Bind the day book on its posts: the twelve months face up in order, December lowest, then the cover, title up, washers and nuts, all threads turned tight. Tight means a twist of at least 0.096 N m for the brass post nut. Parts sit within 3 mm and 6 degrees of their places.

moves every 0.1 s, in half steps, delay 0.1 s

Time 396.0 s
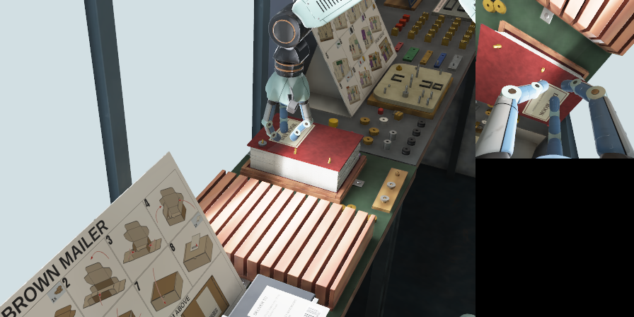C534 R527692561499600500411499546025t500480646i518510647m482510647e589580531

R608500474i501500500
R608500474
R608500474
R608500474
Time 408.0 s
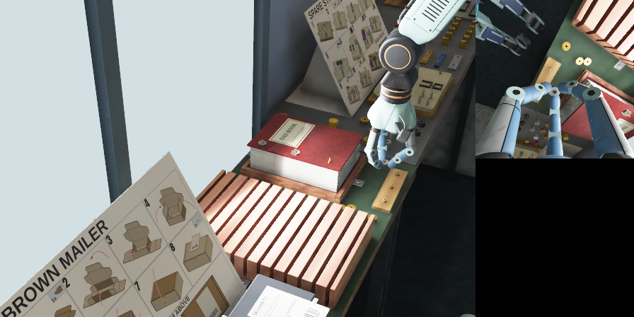C534 R574692537499600500411499546013t500485646i513507646m487507646e618559516

R410498531
R419502529
R433502524
R448502519
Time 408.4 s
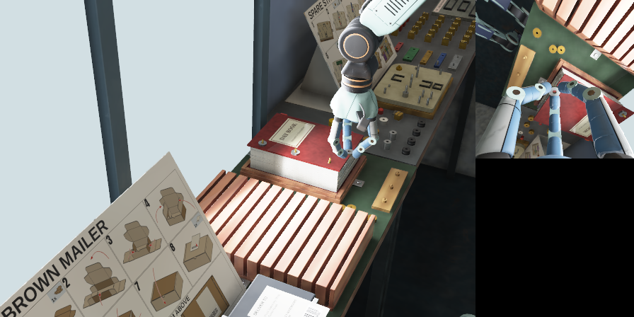C534 R555691544500600499411500546013t500485646i513507646m487507646e609563520

R464502513
R477502507
R489500502
hold
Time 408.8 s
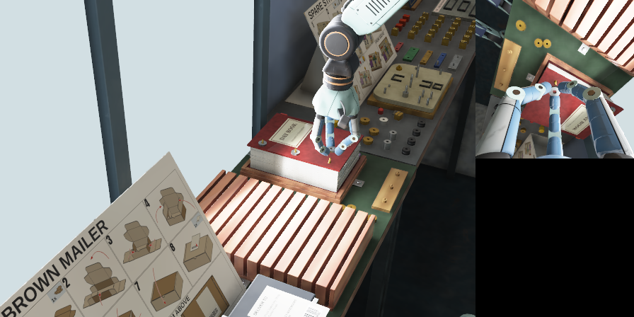C534 R548691546499600499411500546013t500485646i513507646m487507646e604566522

hold
R501510501
R501520501
R500520500
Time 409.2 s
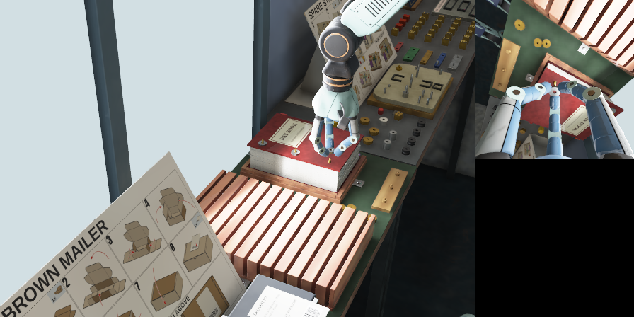C534 R548693546499600499411500546013t500485646i513507646m487507646e603567523

R500516500
R500514500
R500512500
R500510500
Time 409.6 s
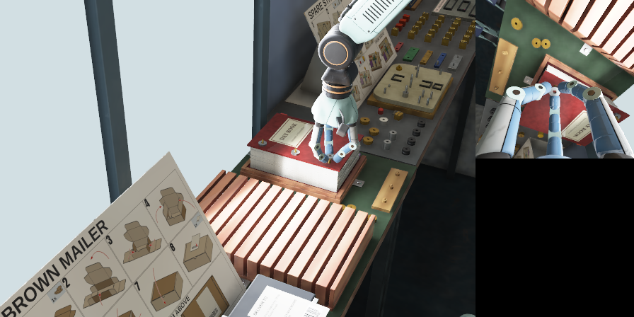C534 R548697546499600499411500546013t500485646i513507646m487507646e601568524

R500510500t500505497i492497496m507496496
Rt500502499i497499499m502499499
R500502500t500499500i501500500m499500500
Rt500497500i503501500m498501500
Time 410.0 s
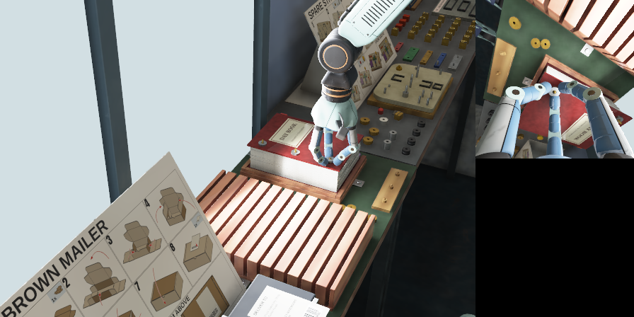C534 R548698546499600499411500546014t500485646i513508646m486508646e600569524

Rt500496500i504502500m497502500
R500502500
hold
hold
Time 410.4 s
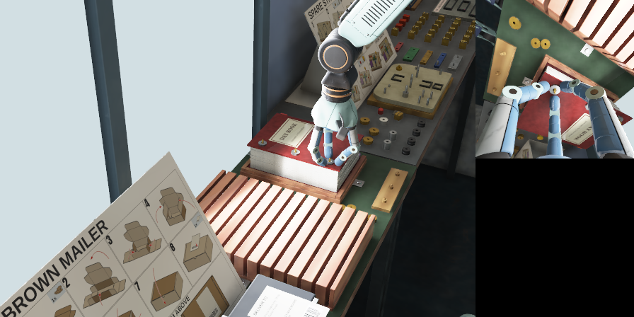C534 R548698546499600500411499546021t500481646i516509646m484509646e600569524

Rt500498500
hold
Rm499501500
Ri501501500
Rt500500501m498501500
R500500500500498500500m499500500
R500496500500494500500
R499492501500490500500
R499484501500482500500
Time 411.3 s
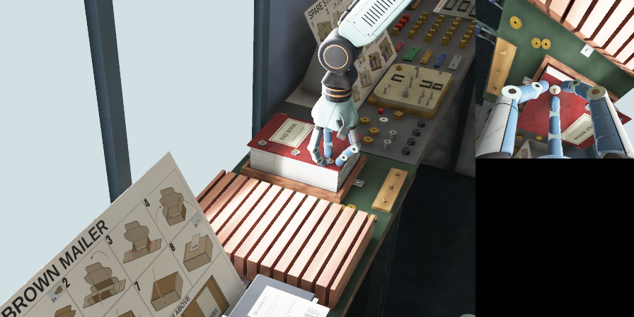C534 R548698546499600499410500544024t500480646i517510646m483510646e600569524

R501478499500474500500i501500501m500501501
R503476495500470500500
R504480489500466500500t500499500m499501501
R507488481500462500500
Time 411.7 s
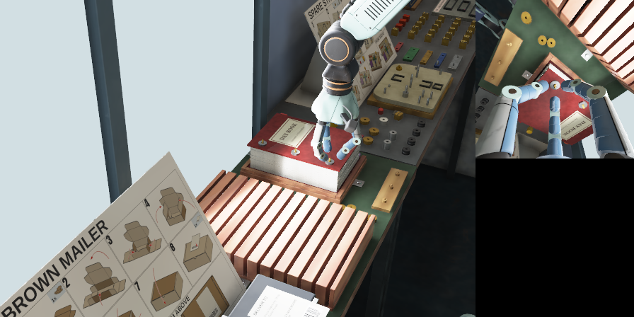C534 R549693546499600499403499524025t500480647i518510647m482510647e603567522

R510496472500462500500
R510500469500464500500
R509500468500462500500
R511500467500462500500
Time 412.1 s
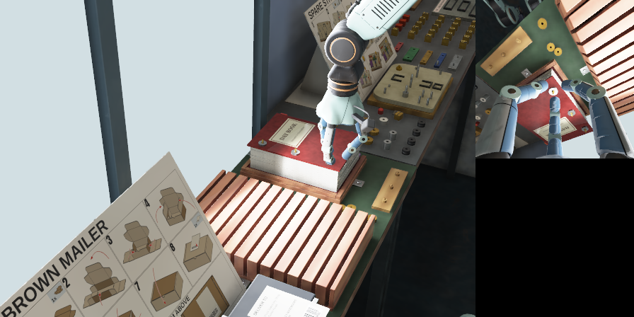C534 R550692541499600500400499499026t500479647i518510647m482511647e605565520

R512500468500464500500
R512500468500464500500
R509500471499462499500
R507508475499462499500
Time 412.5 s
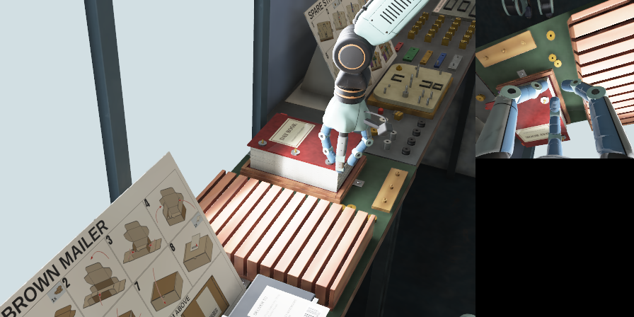C534 R553692533499600500404499471026t500479647i518510647m482511647e607563517

R505516482500462500500
R503524492500464500500
R501532499500464500500
R499534501499464501500
